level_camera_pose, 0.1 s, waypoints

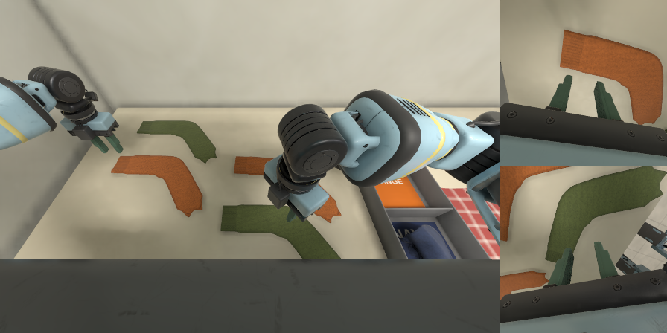R 76 380 163, 0 100 -2, 57 -1 -82, 35. L -440 437 388, 0 100 -5, 100 0 1, 36. Base. Head 0 54. Camera 1346, 0 81 59, 100 0 0
R519595291500600498557499418035 L390609347500600495600500501036 B500500500 E500500

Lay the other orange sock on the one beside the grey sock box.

R519595291500600499556499417035 L390609347499600496600501501036 B500523500 E500496
